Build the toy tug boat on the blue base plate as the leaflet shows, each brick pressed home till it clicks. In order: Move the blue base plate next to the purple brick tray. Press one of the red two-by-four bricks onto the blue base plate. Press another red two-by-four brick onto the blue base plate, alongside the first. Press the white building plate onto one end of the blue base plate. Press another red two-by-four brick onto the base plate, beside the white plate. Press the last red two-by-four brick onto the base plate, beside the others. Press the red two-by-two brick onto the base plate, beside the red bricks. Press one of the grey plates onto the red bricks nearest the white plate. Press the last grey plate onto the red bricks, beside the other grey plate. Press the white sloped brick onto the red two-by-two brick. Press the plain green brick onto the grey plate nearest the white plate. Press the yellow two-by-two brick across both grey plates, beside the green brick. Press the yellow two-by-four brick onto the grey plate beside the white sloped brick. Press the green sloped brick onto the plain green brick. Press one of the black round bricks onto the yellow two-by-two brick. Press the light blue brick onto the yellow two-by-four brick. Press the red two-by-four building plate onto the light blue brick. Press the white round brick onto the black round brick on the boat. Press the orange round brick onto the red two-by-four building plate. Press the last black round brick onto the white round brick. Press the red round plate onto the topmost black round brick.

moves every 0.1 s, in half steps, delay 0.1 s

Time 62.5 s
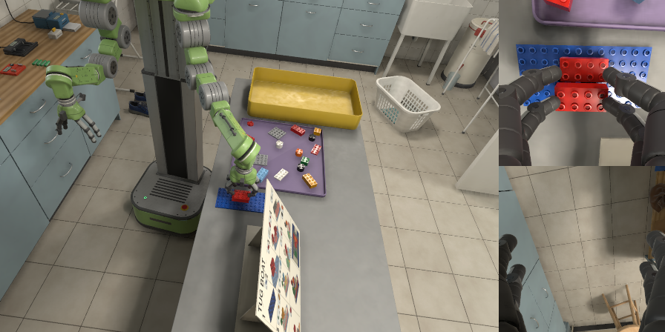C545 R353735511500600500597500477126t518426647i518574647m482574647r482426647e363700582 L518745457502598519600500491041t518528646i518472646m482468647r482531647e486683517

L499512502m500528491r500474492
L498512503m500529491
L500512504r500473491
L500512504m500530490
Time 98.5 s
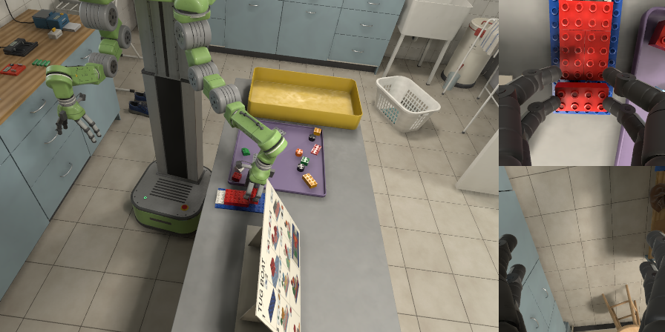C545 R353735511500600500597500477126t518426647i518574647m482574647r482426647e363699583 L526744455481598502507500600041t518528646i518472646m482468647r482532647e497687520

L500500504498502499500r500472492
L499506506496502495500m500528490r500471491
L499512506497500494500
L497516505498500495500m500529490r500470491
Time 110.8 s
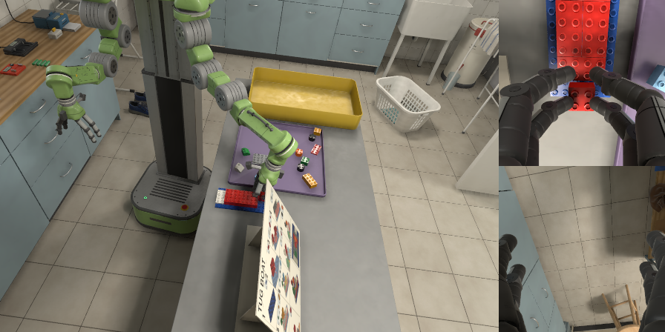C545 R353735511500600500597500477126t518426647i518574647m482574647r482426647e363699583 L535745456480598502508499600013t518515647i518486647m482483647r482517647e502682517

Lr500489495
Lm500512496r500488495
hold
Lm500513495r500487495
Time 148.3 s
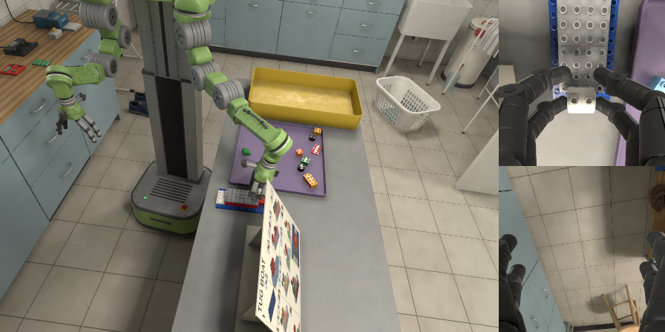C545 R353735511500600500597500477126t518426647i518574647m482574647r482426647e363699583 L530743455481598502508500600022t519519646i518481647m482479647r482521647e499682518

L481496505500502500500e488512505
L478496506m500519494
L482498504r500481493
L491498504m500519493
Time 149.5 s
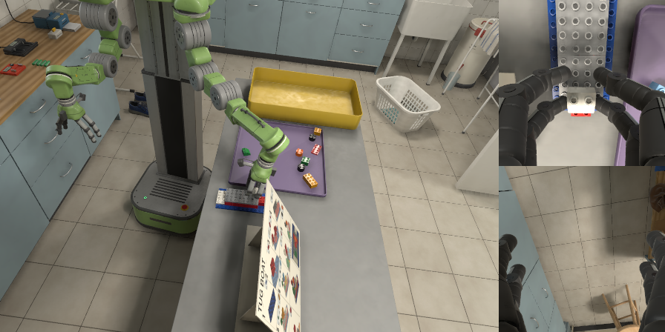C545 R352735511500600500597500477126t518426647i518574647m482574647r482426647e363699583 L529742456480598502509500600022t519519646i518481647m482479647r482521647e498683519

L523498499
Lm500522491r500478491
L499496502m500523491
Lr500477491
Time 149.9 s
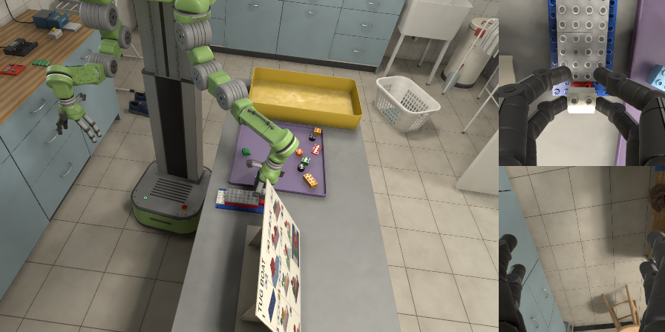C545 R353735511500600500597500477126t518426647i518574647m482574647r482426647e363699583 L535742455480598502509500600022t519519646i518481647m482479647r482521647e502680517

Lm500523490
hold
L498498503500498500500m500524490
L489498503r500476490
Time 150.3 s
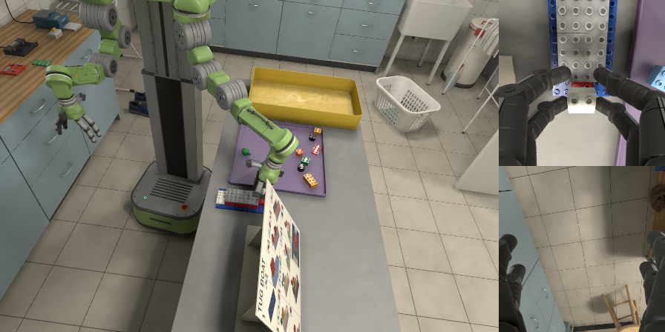C545 R353735511500600500597500477126t518426647i518574647m482574647r482426647e363699583 L534742455480598502509500600022t519519646i518481647m482479647r482521647e502680517

L477496503
L475496504498500499500
L481498505m500525490r500475490
hold
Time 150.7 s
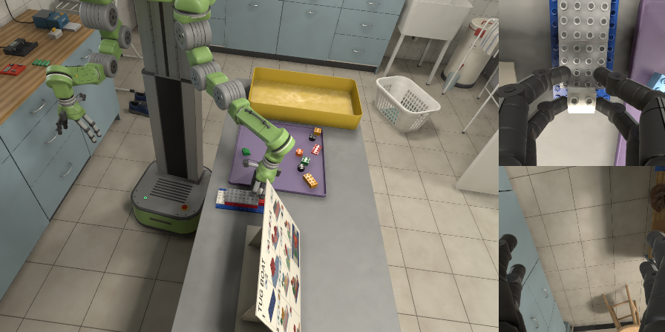C545 R353735511500600500597500477126t518426647i518574647m482574647r482426647e363699583 L531742455480598501508500600022t519519646i518481647m482479647r482521647e500682518

Lm500525489
L499498502r500474489
hold
Lm500526489
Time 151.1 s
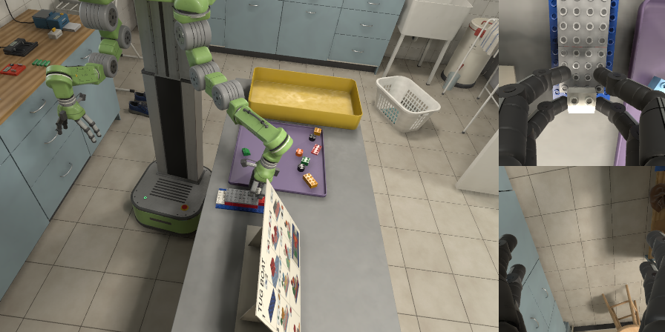C545 R353735511500600500597500477126t518426647i518574647m482574647r482426647e363699583 L530742455480598501508500600022t519519646i518481647m482479647r482521647e499682519

L501498503r500473489
L511498501501500498500
L520496502
L520498502m500527488r500473488
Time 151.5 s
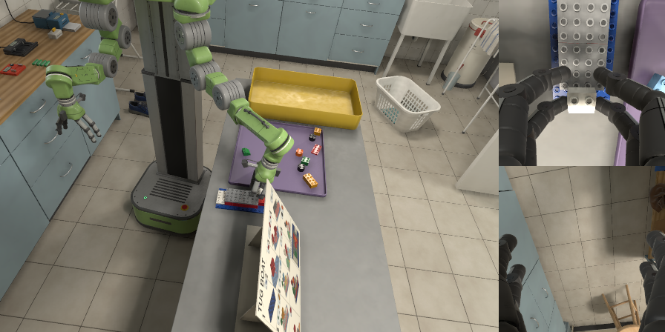C545 R353735511500600500597500477126t518426647i518574647m482574647r482426647e363699583 L532742455481598502508500600022t519519646i518481647m482479647r482521647e500682518

L512500502500500500500r500472488
hold
hold
Lm500528488
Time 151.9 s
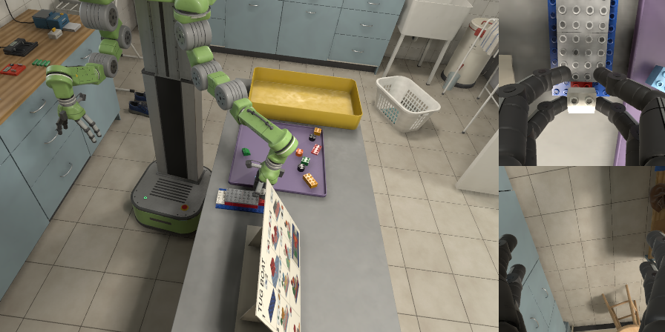C545 R353735511500600500597500477126t518426647i518574647m482574647r482426647e363699583 L534743455480598502508500600022t519519646i518481647m482479647r482521647e502681517

Lr500471488
L499498502r500471487
hold
L501506503m500529487r500470487
L501520503
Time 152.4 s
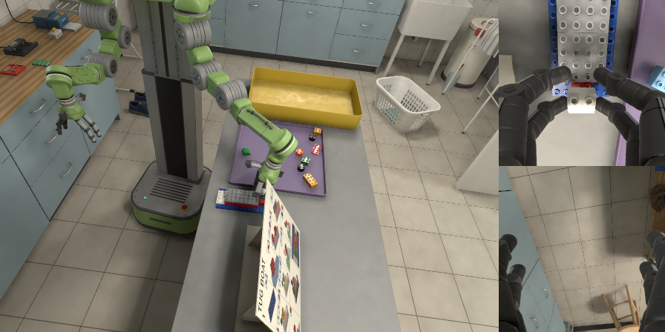C545 R353735511500600500597500477126t518426647i518574647m482574647r482426647e363699583 L534743455481598502508500600022t519519646i518481647m482479647r482521647e502681517

L499524502
L499518502
L498512503r500469486
L496508503
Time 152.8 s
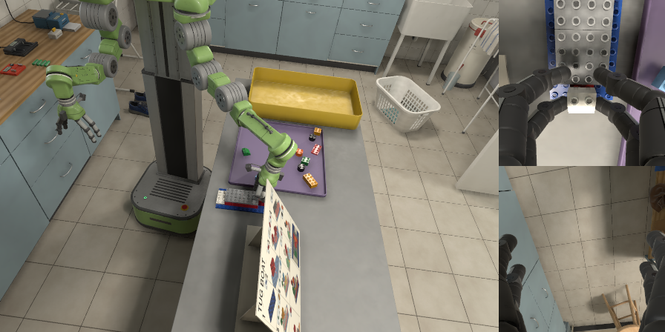C545 R353735511500600500597500477126t518426647i518574647m482574647r482426647e363699583 L535747455481598502508499600022t519519646i518481647m482479647r482521647e502683517

L496504503m500530486
L496502503
Lr500468486
hold
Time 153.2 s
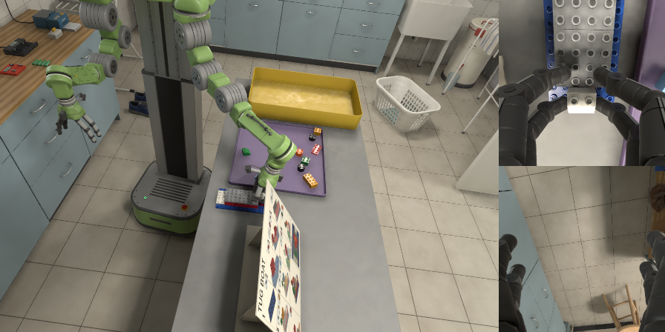C545 R353735511500600500597500477126t518426647i518574647m482574647r482426647e363699583 L535749455481598502508500600022t519519646i518481647m482480647r482521647e502684517

Lm500531486
Lr500468485
L498500503r500467485
L498506503
L498514503
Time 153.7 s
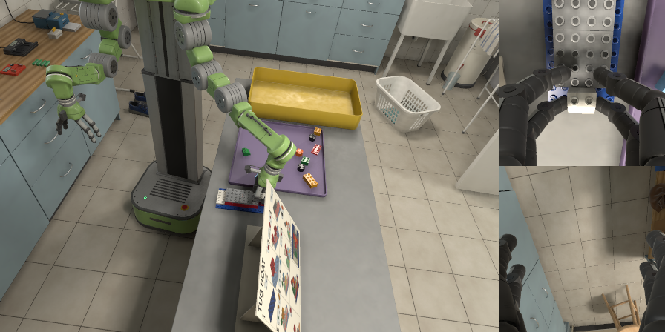C545 R353735511500600500597500477126t518426647i518574647m482574647r482426647e363699583 L534749455481598502508500600022t519519646i518481647m482480647r482521647e502684517

L498520503
L498524503m500532485
L499522502r500466484
L498526503
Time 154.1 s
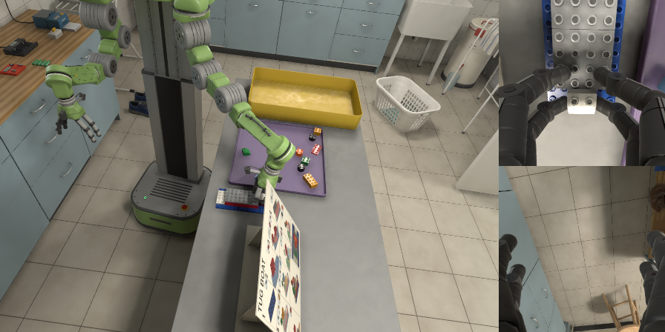C545 R352735511500600500597500477126t518426647i518574647m482574647r482426647e363699583 L534750455482598501508500600022t519519646i518481647m482480646r482521646e502685517

L498528503t500501501
hold
L498524503m500532486
L498518503t500502501r500465485
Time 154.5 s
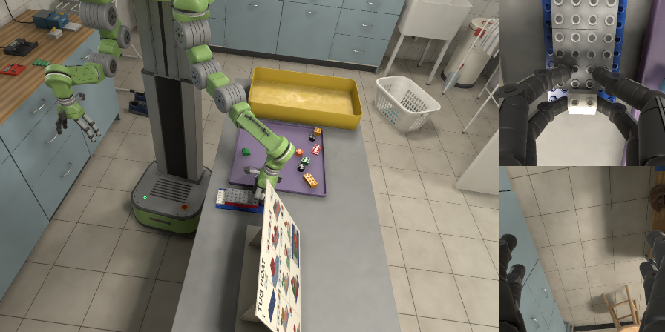C545 R352735512500600500597500477126t518426647i518574647m482574647r482426647e363699582 L534750455482598501508500600020t519518646i518482646m482480646r482521646e502685517

L498514503r500464485
L498510503t500503501
L498508503
Lr500464484
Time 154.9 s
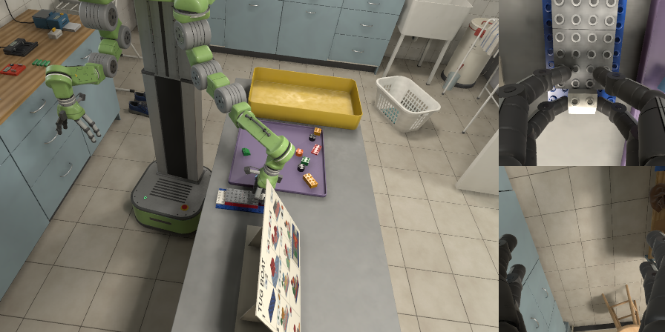C545 R352735511500600500597500477126t518426647i518574647m482574647r482426647e363699582 L534750455482598502508500600021t519518647i518481646m482480646r482521647e502684517

Lm500532486
hold
Lt500503500r500465484
Lt500509500i500494500m500526489r500470486
L498508503t500517500i500488500m500520491r500476489
Lt500523499i500484500m500512493r500483491
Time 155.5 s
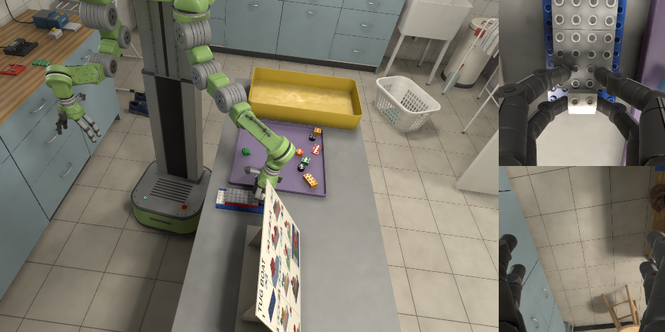C545 R352735511500600500597500477126t518426647i518574647m482574647r482426647e363699583 L534750455481598502508500600025t518521646i518480646m482480646r482521647e502684517

L498506503t500522499i500477500m500504496r500492494
L498504503t500511500i500475500m500498498r500498497
Lt500502501i500484500m500495500r500503499
L498498503i500497500m500491501r500507501
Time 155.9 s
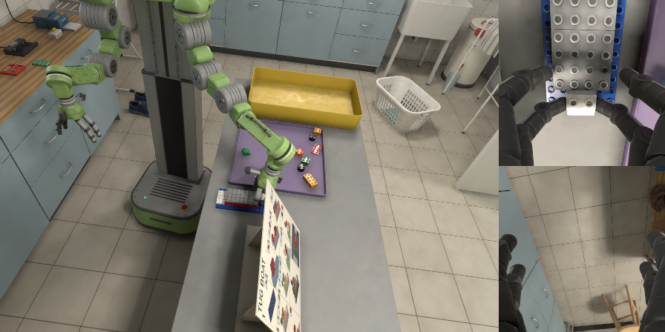C545 R353735511500600500597500477126t518426647i518574647m482574647r482426647e363699583 L534751455481598502508500600072t519546646i518458646m482477644r482521643e502685517

Lt500498500i500503500m500488501r500510501
Lm500485502r500516503
Lm500487502r500516503
Lm500491501r500512502
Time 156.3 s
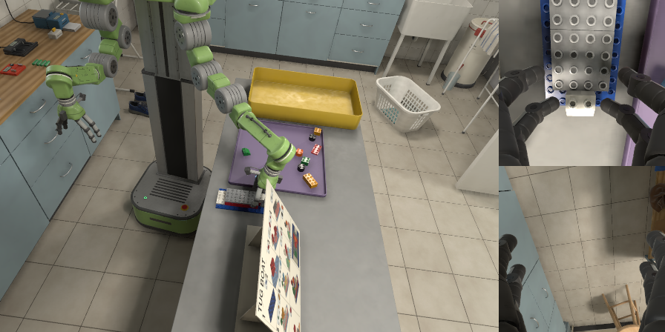C545 R353735511500600500597500477126t518426647i518574647m482574647r482426647e363699583 L534751455481598502508500600073t519544647i518455646m482465645r482532645e502685517

L499488502t500495500i500505500m500508500r500492500
L502466505t500489500i500511500m500512500
L513448519500502500500t500488500i500512500m500512500r500488500
L528444544500506500500t500488500i500512500m500512500r500489500e513482519
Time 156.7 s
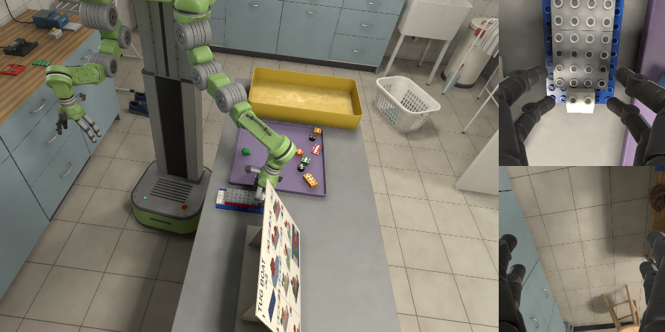C545 R353735511500600500597500477126t518426647i518574647m482574647r482426647e363699583 L535748455481598502508500600063t519539647i518460646m482465647r482534647e502683517

L546456565500510500500t500488500i500512500m500511500r500490500e520492530
L558478576500512500500t500490500i500512500m500505500r500495500e524502534
L564498582502512501500t500495500i500504500m500505500r500496500e529508535
L563504584502512501500t500497500i500504500
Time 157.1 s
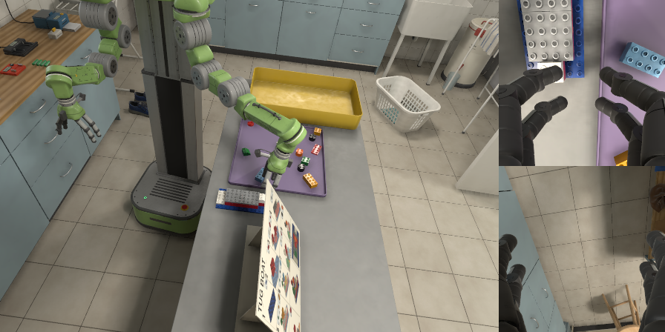C545 R353735511500600500597500477126t518426647i518574647m482574647r482426647e363699583 L544739467481598503515500599033t519523647i518474646m482477647r482523647e505681524

L563506584502512501500t500497499i500503499m500504499r500496499
L561506583500512500500t500493498i500510498m500510497r500490497
L563504584501512498500t499500500i500499500m500501500r500499500
L563504584501512498500t500502501i500500501m500497501r500502501
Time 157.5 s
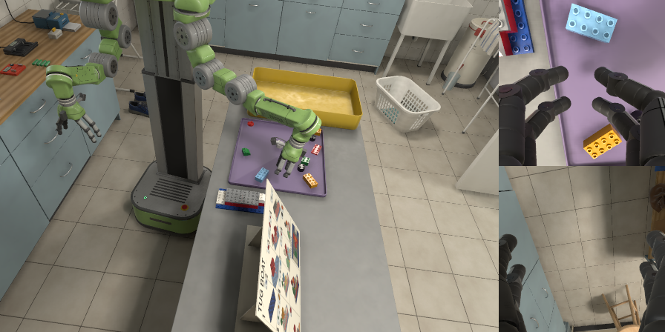C545 R353735511500600500597500477126t518426647i518574647m482574647r482426647e363699583 L559741485481598504524500597023t518518646i518480646m482482646r482518646e512683532

L563502584500512500500
L564502582500512500500i500500501
L560506580501510498500m500499500
Re501498498 L555510573501510498500r500501500e531514527
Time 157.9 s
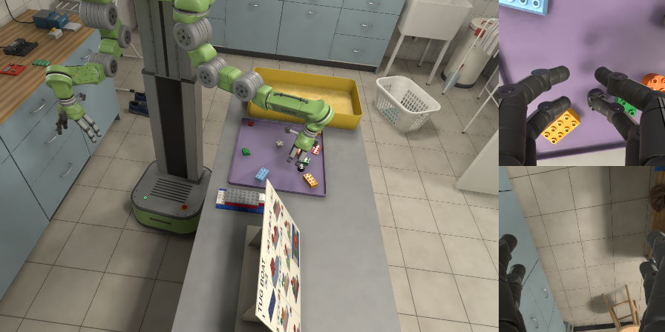C545 R353735511500600500597500477126t518426647i518574647m482574647r482426647e363699583 L573742503481598506532500595025t518520647i518480647m482480646r482520646e519684539

L543512559499508497500
L523514536499504497500
L509512517501502498500
L502506505
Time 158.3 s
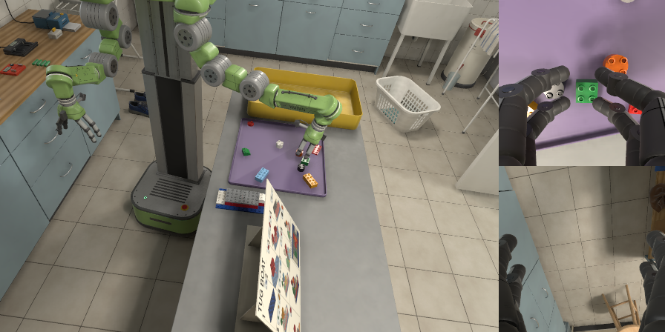C545 R353735511500600500597500477126t518426647i518574647m482574647r482426647e363699583 L583745515482598507538500593025t518520647i518480647m482480646r482520647e524686544

hold
hold
hold
L498512503498498499500
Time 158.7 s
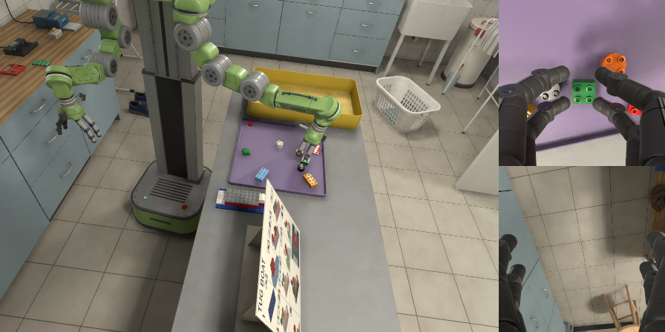C545 R353735511500600500597500477126t518426647i518574647m482574647r482426647e363699583 L583746515482598508538500592025t518520647i518480647m482480646r482520647e525687544

L499528506
L499530506
L500520504
L498510503
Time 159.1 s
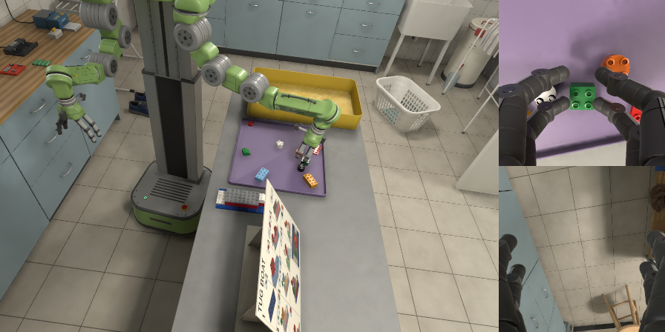C545 R353735511500600500597500477126t518426647i518574647m482574647r482426647e363699583 L583751516482598507537500593025t518520647i518480647m482480646r482520647e525689544

hold
hold
hold
Lt500497500i500503500m500502500r500498500
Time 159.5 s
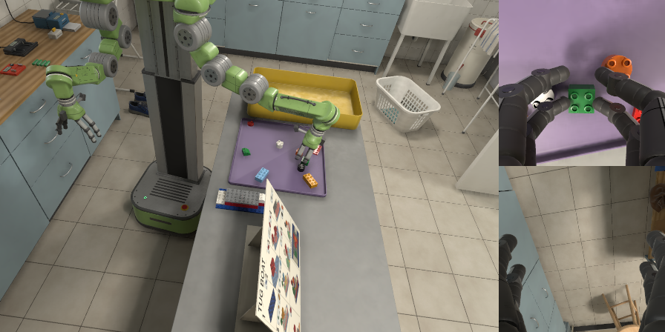C545 R353735511500600500597500477126t518426647i518574647m482574647r482426647e363699583 L583752516482598507537500593025t518520647i518480647m482480646r482520646e524690545

L499500502t500495500i500506500m500505500r500495500
Lt500495500
Lt500499499i500502499m500502499r500498499
Lt500497498i500505497m500507497r500493497
Lt500494498i500508497m500510497r500489497
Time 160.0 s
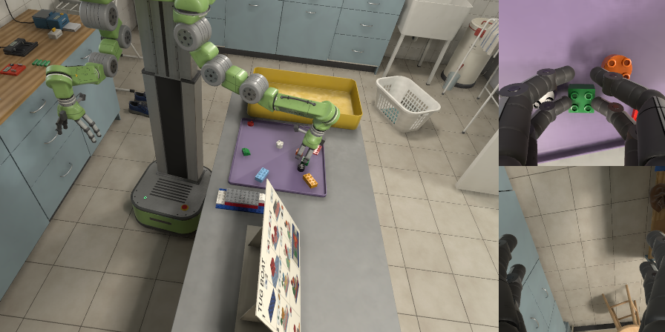C545 R353735511500600500597500477126t518426647i518574647m482574647r482426647e363699583 L583752516483598507537500593015t518516646i518485646m482481646r482519647e524690545

Lt500494498i500509497m500511497r500489497
Lt500495499i500507498m500512497r500488497
Lt500497499i500505498m500512496r500488496
hold
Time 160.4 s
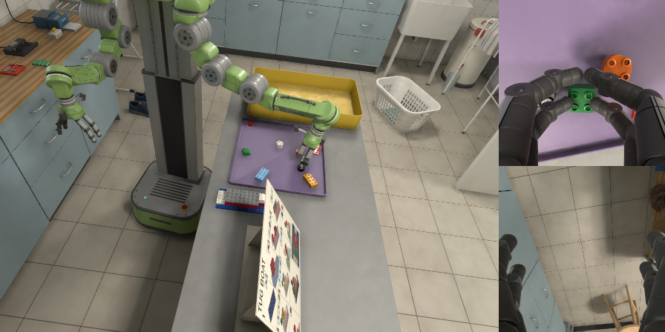C545 R353735511500600500597500477126t518426647i518574647m482574647r482426647e363699583 L583752516483598507537500593000t518509644i518494643m482483646r482517646e524690545

Lt500506503i500491504m500503500r500497500
Li500491504
Lt500505502m500504500r500496500
hold
L497500501m500505499r500495499
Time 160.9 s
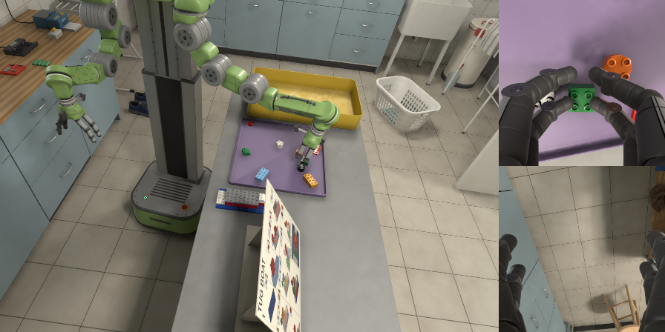C545 R353735511500600500597500477126t518426647i518574647m482574647r482426647e363699583 L583752516483598507537500593012t518514647i518487646m482483647r482517647e524690545

L492484498500498500500r500495499
L482464492m500506499r500494499
L457458474500496500500
L433462455499492502500r500494498
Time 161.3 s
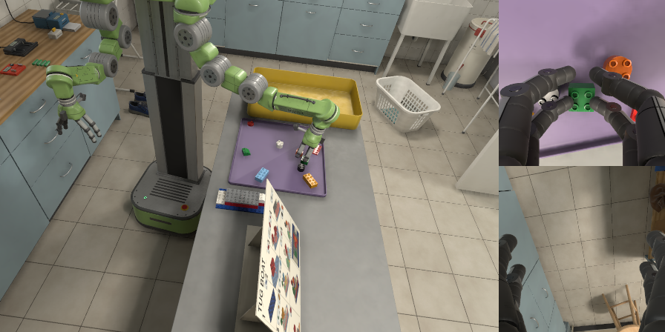C545 R353735511500600500597500477126t518426647i518574647m482574647r482426647e363699583 L582749515483598507536500593013t518515647i518486647m482483647r482517648e523689544

L420474446501492503500m500507498r500493498
L417484444501492503500r500493497
L418488442501492503500m500508497r500492497
L418488442499492502500
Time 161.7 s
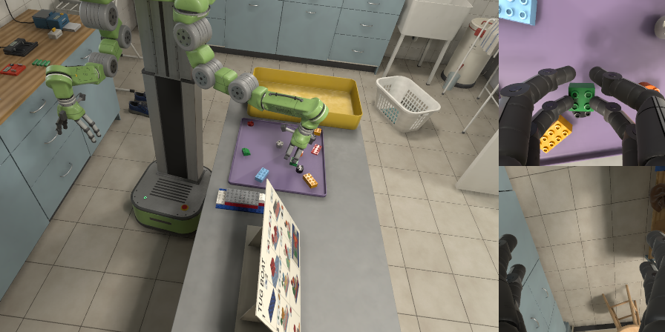C545 R352735511500600500597500477126t518426647i518574647m482574647r482426647e363699583 L566743503483598506531500595013t518515647i518486647m482483648r482517648e512689542

L418488442499492502500
L417488444501490503500m500509496r500491496
L415488443501490503500
L416488441499492502500m500510496r500490496
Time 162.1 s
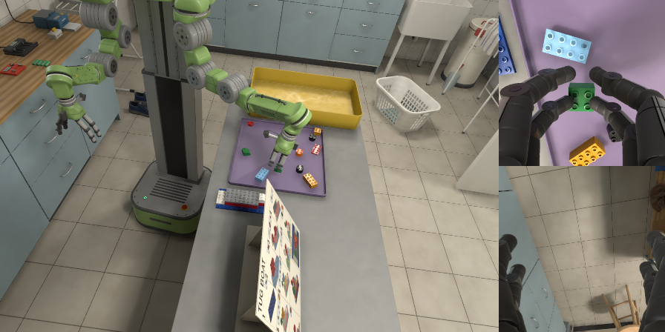C545 R353735511500600500597500477126t518426647i518574647m482574647r482426647e363699583 L549741491482598505525500597013t518515647i518486647m482483648r482517648e502687539

L418488442499492502500m500510496
L418488442501492503500
L418488442499492502500m500511495r500489496
L420488443499492502500e469496478
